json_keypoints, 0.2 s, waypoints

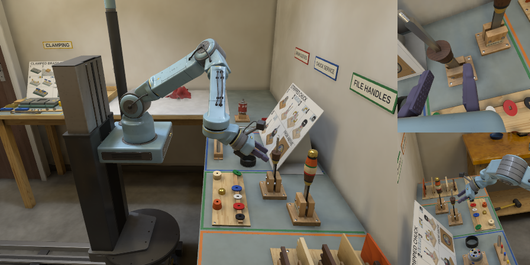R 580 -367 156, 82 -10 -56, -11 -99 1, 48. Base. Camera 419 -1148 592, -6 91 -41, 100 6 -2
{"arm": {"points": [480.8, -354.8, 222.8, 583.5, -333.0, 155.5, 575.9, -400.2, 156.1]}, "base": [0.0, 0.0, 0.000]}

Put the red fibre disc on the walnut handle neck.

{"arm": {"points": [444.5, -326.2, 192.4, 541.8, -356.4, 120.5, 501.7, -410.9, 120.9]}, "base": [0.1, 0.0, 0.000]}
